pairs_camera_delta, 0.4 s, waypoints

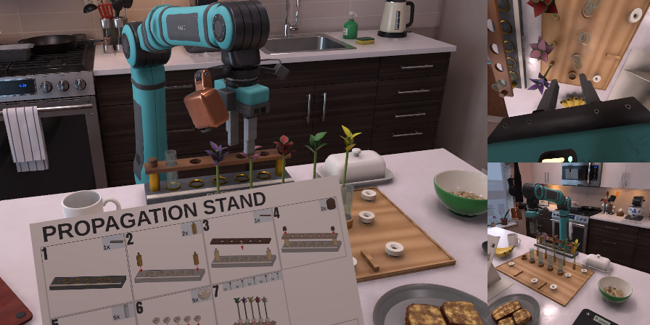R -5 -38 956, 0 91 42, 63 33 -71, 40. Camera 582, -1 -91 -42

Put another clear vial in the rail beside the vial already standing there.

position x=+7 y=+100 z=+16 rotation rx=-0.1 ry=+0.9 rz=-0.6
